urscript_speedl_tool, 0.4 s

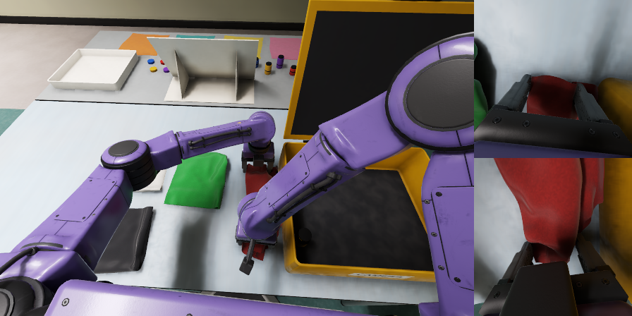R 53 629 156, 4 100 0, 99 -4 -13, 76. L 71 629 406, 2 100 0, 100 -2 -5, 76. Base. Head 6 54. Camera 643, 0 81 58, 100 0 0

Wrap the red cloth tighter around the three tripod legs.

speedl(in_tool([0.000, 0.000, -0.002, 0.00, 0.00, 0.00]), a=5) # right
rq_move(77) # right
speedl(in_tool([0.000, 0.000, 0.000, 0.00, 0.01, 0.00]), a=5) # left
rq_move(77) # left
set_base([0.000, 0.000, 0.000])
set_head([0.00, 0.00])
